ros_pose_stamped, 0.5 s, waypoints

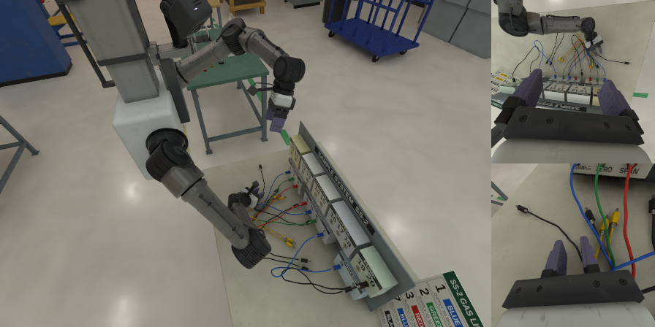R 356 -111 42, 77 44 -47, 50 -87 0, 26. L 401 -165 524, -34 -21 -92, 17 94 -28, 94. Base. Camera 175 -768 1033, 13 66 -74, 96 -26 -6
right_pose: {position: {x: 0.3560, y: -0.1108, z: 0.0417}, orientation: {x: -0.827, y: -0.220, z: -0.500, w: 0.131}}
right_gripper: {position: 0.0258}
left_pose: {position: {x: 0.4010, y: -0.1653, z: 0.5241}, orientation: {x: -0.109, y: -0.973, z: 0.127, w: 0.161}}
left_gripper: {position: 0.0940}
base: {forward: 0.0000, left: 0.0000, turn_left: 0.000}

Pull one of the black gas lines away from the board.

right_pose: {position: {x: 0.3703, y: -0.1065, z: 0.0223}, orientation: {x: -0.828, y: -0.220, z: -0.499, w: 0.132}}
left_pose: {position: {x: 0.4010, y: -0.1654, z: 0.5240}, orientation: {x: -0.109, y: -0.973, z: 0.127, w: 0.161}}
base: {forward: -0.0001, left: 0.0000, turn_left: 0.000}
